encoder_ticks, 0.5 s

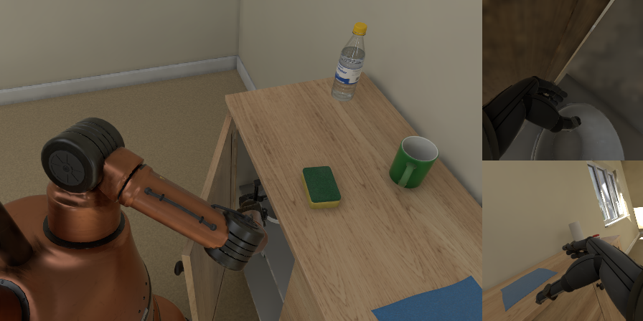R joints -12 41 -5 132 -17 -79 55, 518 1 968, 51 84 -19, 84 -44 33, 81, tips 13 -10 103, 18 89 104, 3 90 105, -11 90 102. L joints 13 109 -65 87 -41 3 -97, 217 593 521, 25 87 -42, 84 2 54, 41, tips 13 -12 104, 17 -66 105, 4 -67 105, -10 -67 102. Torso joints 22. Camera 502 -141 1548, -30 61 -74, 88 47 3
1914,2515,1986,3554,1859,1147,2674,81,13,-10,103,18,89,104,3,90,105,-11,90,102,2194,3285,1312,3035,1576,2078,949,41,13,-12,104,17,-66,105,4,-67,105,-10,-67,102,22

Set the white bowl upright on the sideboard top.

1915,2515,1986,3554,1858,1147,2674,81,13,-10,103,18,89,104,3,90,105,-11,90,102,2241,3286,1330,2957,1567,2127,936,26,13,-20,104,17,-56,105,4,-57,105,-10,-58,102,23
